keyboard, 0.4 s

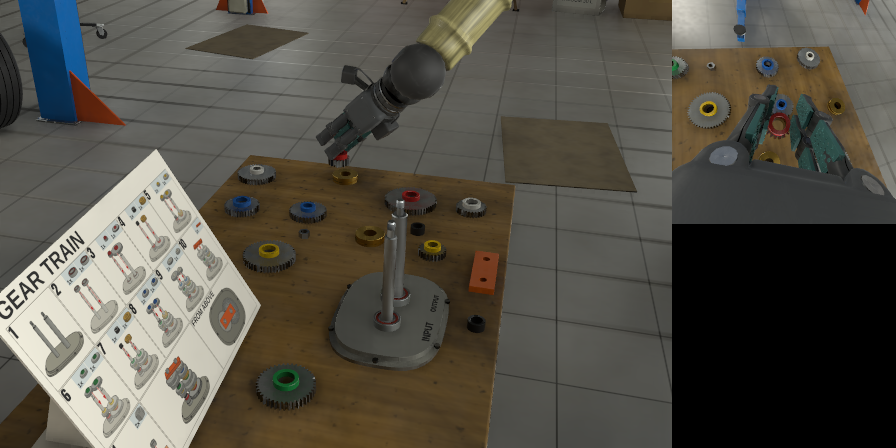R 5 501 1230, -55 69 46, 65 0 76, 28. Base. Camera 688, 0 48 88, 100 -1 0

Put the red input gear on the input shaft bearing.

> d18 r31 s90 q4 x11
